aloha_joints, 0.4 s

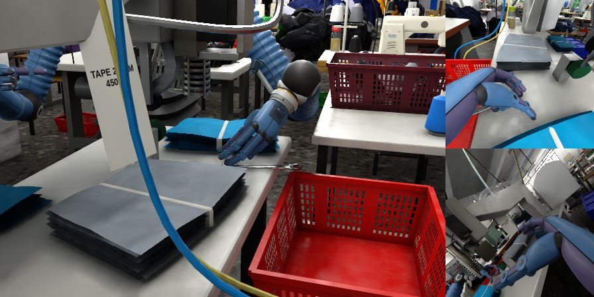R joints 16 20 -20 111 90 -38 32, 641 3 392, -15 99 4, 98 15 10, 116, tips 15 -27 139, 23 111 142, 6 111 142, -11 111 137. L joints -1 34 19 109 67 -72 26, 598 472 238, 8 -71 -70, -97 -21 10, 48, tips 15 -10 144, 24 -73 142, 6 -73 142, -9 -31 70. Torso joints 366. Camera 1512 730 563, -91 -27 -32, -28 96 0
[-0.016, 0.589, 0.337, 1.896, 1.177, -1.252, 0.459, 0.41, 0.015, -0.010, 0.144, 0.024, -0.073, 0.142, 0.006, -0.073, 0.142, -0.009, -0.031, 0.070, 0.280, 0.345, -0.343, 1.929, 1.577, -0.671, 0.550, 1.00, 0.015, -0.027, 0.139, 0.023, 0.111, 0.142, 0.006, 0.111, 0.142, -0.011, 0.111, 0.137, 0.366]

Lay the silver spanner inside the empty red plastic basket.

[-0.038, 0.588, 0.414, 1.928, 1.143, -1.291, 0.672, 0.29, 0.015, -0.019, 0.144, 0.024, -0.069, 0.142, 0.006, -0.067, 0.141, -0.009, -0.031, 0.070, 0.279, 0.345, -0.342, 1.930, 1.578, -0.671, 0.550, 1.00, 0.015, -0.027, 0.139, 0.023, 0.111, 0.142, 0.006, 0.111, 0.142, -0.011, 0.111, 0.137, 0.366]
